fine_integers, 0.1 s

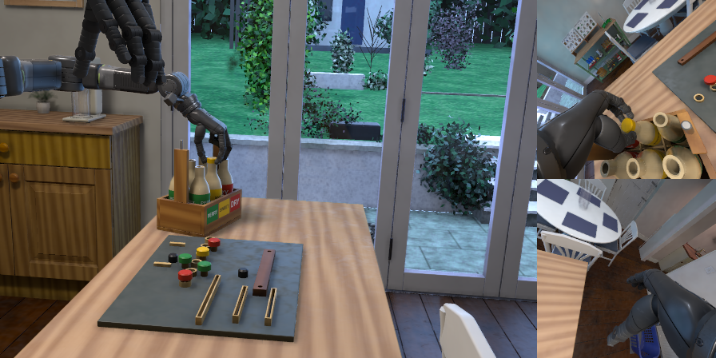R 594 -287 461, 0 0 -100, 94 -34 0, 96, tips 15 -12 123, 21 106 124, 4 106 125, -13 107 122, -28 104 102. L 441 576 190, 3 2 -100, -100 -9 -3, 23, tips 15 -26 124, 25 -63 125, 4 -65 125, -10 -43 56, -22 -42 51. Base. Camera 898 -899 494, -19 95 -23, 98 21 4
59442,-28712,46052,25735,18007,-37,9600,1497,-1203,12307,2110,10564,12424,396,10632,12533,-1253,10668,12163,-2814,10436,10223,44128,57575,18962,-22894,21006,-77,2276,1454,-2625,12426,2543,-6263,12482,371,-6539,12520,-1011,-4310,5577,-2203,-4222,5082,0,0,0

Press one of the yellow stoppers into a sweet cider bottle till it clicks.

59504,-28633,46066,25732,18008,-38,9600,1492,-1200,12307,2112,10562,12425,393,10631,12533,-1256,10666,12164,-2816,10434,10224,44131,57639,19134,-22909,21013,-69,2620,1454,-2380,12427,2543,-6671,12484,367,-6899,12523,-1020,-4265,5629,-2153,-4183,5106,-10,1,7
